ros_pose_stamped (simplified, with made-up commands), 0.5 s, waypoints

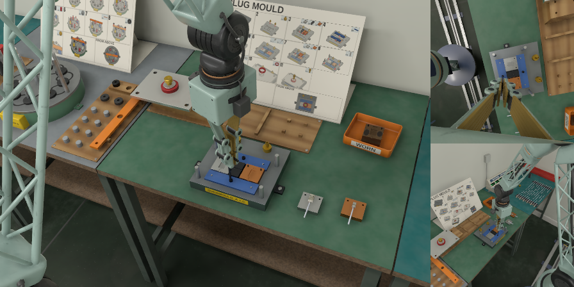R 552 -123 913, 0 0 -100, 94 -34 -1, 3. Base. Camera -55 -458 1672, 60 36 -72, 44 -90 -9
pose: {position: {x: 0.5515, y: -0.1233, z: 0.9130}, orientation: {x: -0.818, y: -0.575, z: 0.001, w: 0.003}}
gripper: {position: 0.0034}
base: {forward: 0.0000, left: 0.0000, turn_left: 0.000}

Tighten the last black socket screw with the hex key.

pose: {position: {x: 0.5557, y: -0.1232, z: 0.9134}, orientation: {x: -0.510, y: -0.860, z: 0.001, w: 0.001}}
gripper: {position: 0.0001}
base: {forward: 0.0000, left: -0.0002, turn_left: 0.000}
